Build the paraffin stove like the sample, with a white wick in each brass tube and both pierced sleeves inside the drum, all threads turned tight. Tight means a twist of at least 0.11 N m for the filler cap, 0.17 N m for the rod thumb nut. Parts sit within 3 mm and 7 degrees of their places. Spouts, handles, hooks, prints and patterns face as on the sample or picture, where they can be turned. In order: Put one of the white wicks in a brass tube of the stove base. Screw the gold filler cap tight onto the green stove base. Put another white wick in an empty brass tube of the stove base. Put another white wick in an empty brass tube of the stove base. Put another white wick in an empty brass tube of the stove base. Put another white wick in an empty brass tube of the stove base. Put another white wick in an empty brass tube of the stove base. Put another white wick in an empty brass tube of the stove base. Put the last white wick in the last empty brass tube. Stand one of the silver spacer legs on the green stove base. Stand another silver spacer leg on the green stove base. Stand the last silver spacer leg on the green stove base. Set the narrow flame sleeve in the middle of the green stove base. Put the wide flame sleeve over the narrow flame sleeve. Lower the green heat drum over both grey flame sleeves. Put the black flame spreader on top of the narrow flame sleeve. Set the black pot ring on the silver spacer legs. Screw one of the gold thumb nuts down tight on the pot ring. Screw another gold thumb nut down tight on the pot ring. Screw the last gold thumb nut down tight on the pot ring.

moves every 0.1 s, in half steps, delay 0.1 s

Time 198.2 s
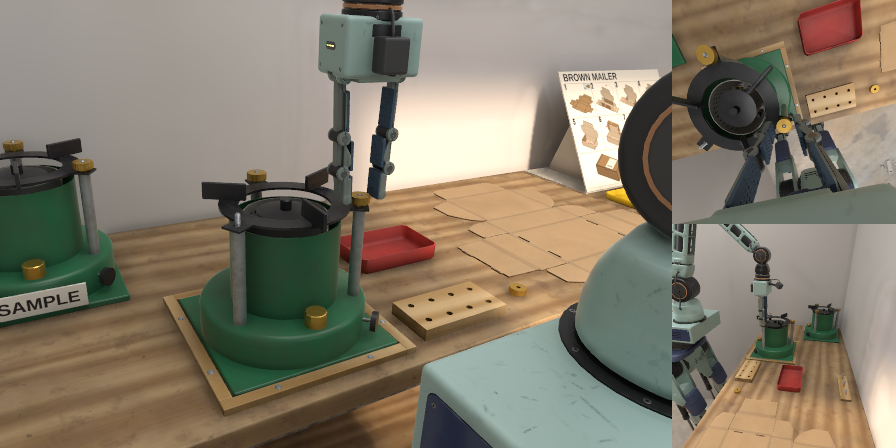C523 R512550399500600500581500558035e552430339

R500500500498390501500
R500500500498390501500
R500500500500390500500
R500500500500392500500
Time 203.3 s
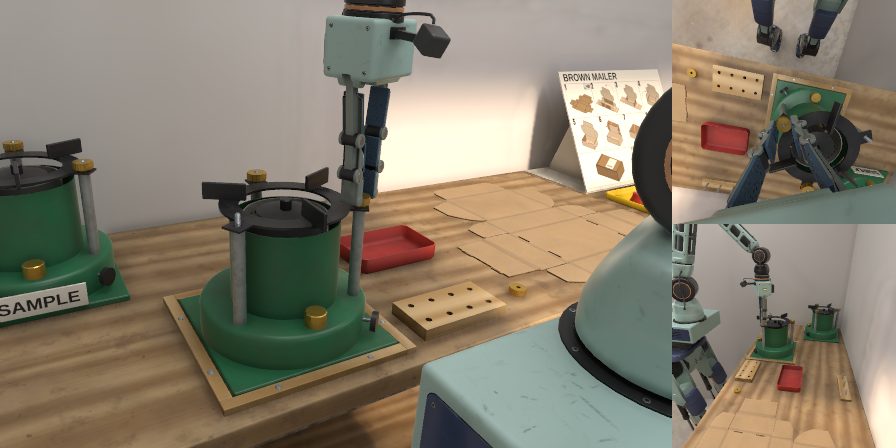C523 R512550399499600500441500419023e550430338

R500500500500464500500
R500500497500426500500
R502500499500400500500
R500500500500390500500
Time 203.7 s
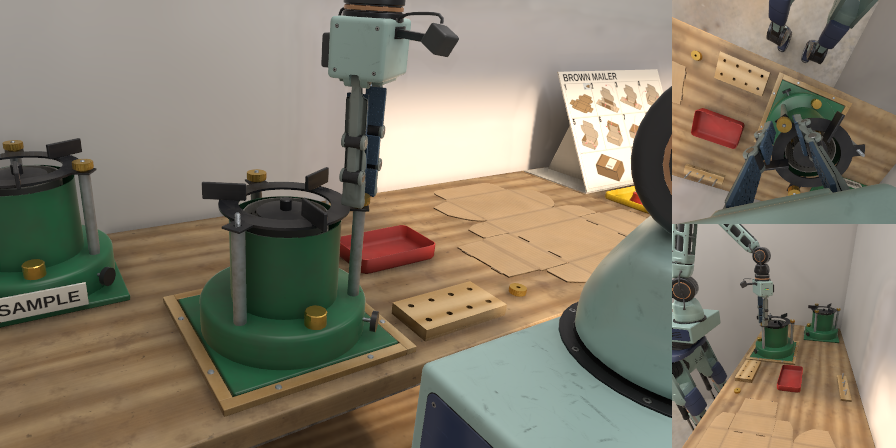C523 R512550399500600500472500404035e550430338

R498500501500390500500
R500500500500392500500
R500500500500392500500
R500500500498390501500
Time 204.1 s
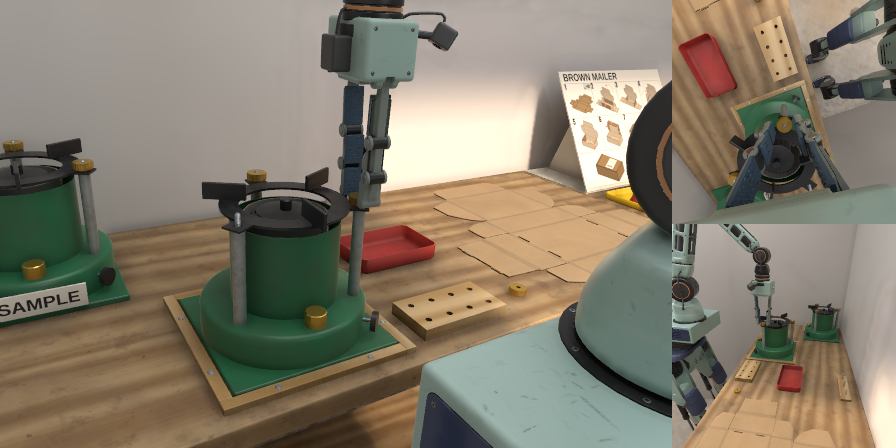C523 R512550399500600500551500414035e551430339

R500500500498390501500
R500500500500390500500
R500500500500390500500
R500500500500390500500
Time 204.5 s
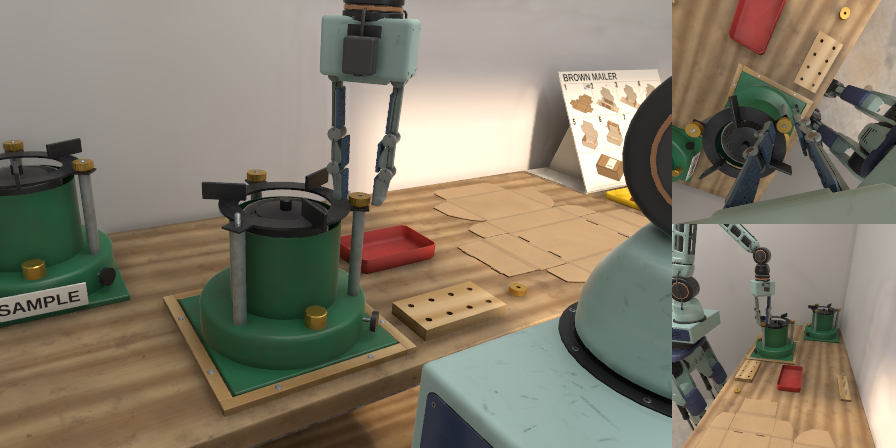C523 R512550399500600500598500480035e551430339

R500500500500392500500
R500500500500390500500
R500500500500390500500
R500500500498390501500
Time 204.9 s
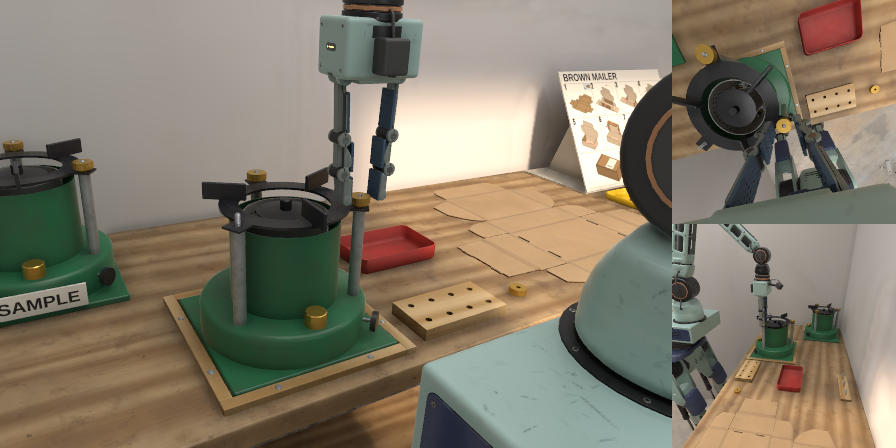C523 R512550399501600500581500558035e552430339

R500500500498390501500
R500502500500390500500
R500500500500390500500
R500500500500390500500
